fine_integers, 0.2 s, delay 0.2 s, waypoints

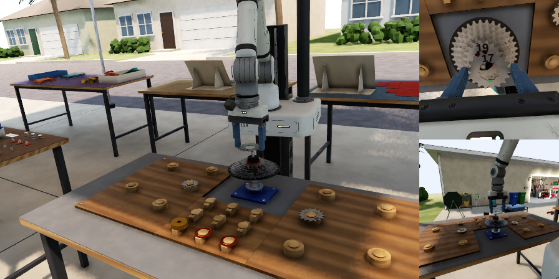R 497 79 155, 0 0 -100, -19 -98 0, 71. Base. Camera 1446 383 514, -86 -40 -32, -39 92 -9
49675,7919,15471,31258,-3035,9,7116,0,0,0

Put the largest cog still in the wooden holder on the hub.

50169,8878,14548,31326,-3112,8,6132,22,0,0
